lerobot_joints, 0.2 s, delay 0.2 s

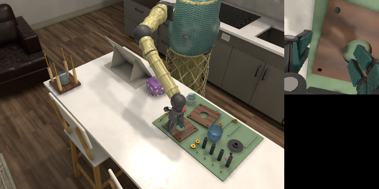R joints 99 2 53 64 117 62 -5, 875 118 54, 0 0 -100, -85 53 0, 77. Torso joints 763. Base. Camera 1884 277 1250, -69 -26 -67, -36 93 1
{"j1.pos": 99.4, "j2.pos": 1.6, "j3.pos": 52.7, "j4.pos": 64.5, "j5.pos": 116.9, "j6.pos": 62.3, "j7.pos": -5.1, "grip.pos": 68, "t1.pos": 763.4, "forward.pos": 0.0, "left.pos": 0.0, "turn_left.pos": 0.0}

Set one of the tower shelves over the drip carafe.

{"j1.pos": 97.8, "j2.pos": 0.7, "j3.pos": 51.2, "j4.pos": 63.2, "j5.pos": 117.2, "j6.pos": 60.5, "j7.pos": -5.6, "grip.pos": 68, "t1.pos": 763.0, "forward.pos": 0.0, "left.pos": 0.0, "turn_left.pos": 0.0}
